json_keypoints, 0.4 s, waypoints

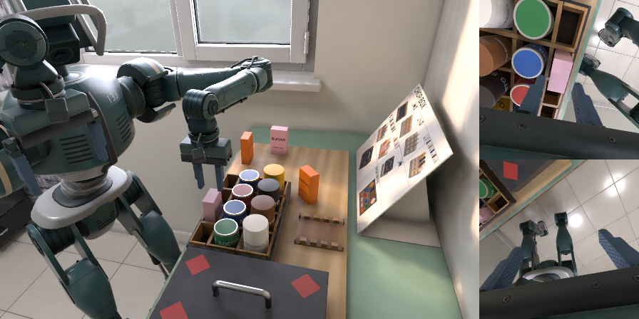R 314 -161 342, 0 0 -100, 0 -100 0, 110. L 355 120 153, 1 -1 -100, -93 -36 -1, 40. Base. Camera 832 -353 638, -53 66 -53, 80 60 -5
{"right": {"points": [313.6, -161.1, 462.0, 313.5, -96.1, 342.0, 313.6, -226.1, 342.0]}, "left": {"points": [353.6, 120.5, 272.5, 327.5, 109.0, 152.2, 383.3, 130.3, 152.9]}, "base": [0.0, 0.0, 0.000]}

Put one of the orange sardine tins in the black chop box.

{"right": {"points": [313.6, -160.8, 462.0, 313.5, -95.8, 342.0, 313.6, -225.8, 342.0]}, "left": {"points": [299.9, 262.7, 281.2, 270.6, 250.5, 161.1, 331.0, 273.5, 161.4]}, "base": [-0.2, 0.0, 0.000]}
